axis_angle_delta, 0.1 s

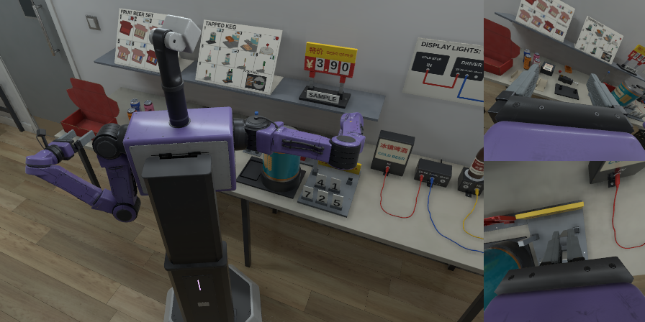R 292 -661 954, 30 -16 -94, -45 -89 1, 15. L 245 427 1156, 90 -43 -7, -40 -89 20, 94. Base. Camera -895 -188 1977, 75 0 -66, -4 -100 -4

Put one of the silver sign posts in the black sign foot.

right position: 3.3 4.3 2.7; rotation: -0.74 0.50 0.45 1.1; gripper: 0.0
left position: 0.0 0.0 0.0
base: 0.0 0.0 0.0
